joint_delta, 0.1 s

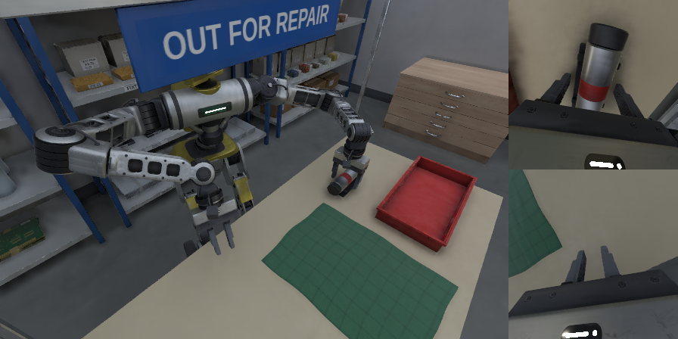R joints 111 40 -117 118 -111 65 -97, 474 -145 92, 47 0 -88, 1 -100 0, 28. L joints 39 71 -39 107 76 -95 -46, 393 382 28, 0 0 -100, -96 -28 -1, 80. Torso joints 335. Base. Camera 841 -259 668, -67 37 -64, 49 87 0

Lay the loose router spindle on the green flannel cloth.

L500500500500500500500460 B500500500
